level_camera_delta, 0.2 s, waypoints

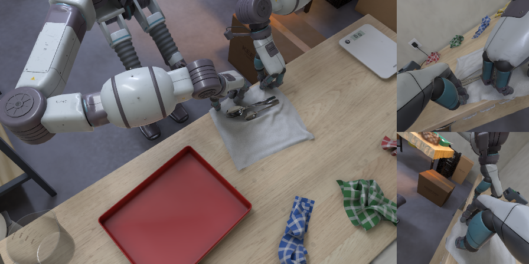R 88 920 649, 0 100 0, 79 0 61, 44, tips 21 26 154, 29 90 155, 5 90 154. L 221 920 719, 0 100 -1, -65 1 76, 0, tips 19 -51 153, 31 -58 153, 7 -64 155. Base. Camera 1790, 0 87 50, 100 0 0

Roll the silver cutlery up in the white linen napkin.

R499502500501500500501t502500500i500501500m500500500 L500502501500500500500t507467485i497519490m500513494 B500500500
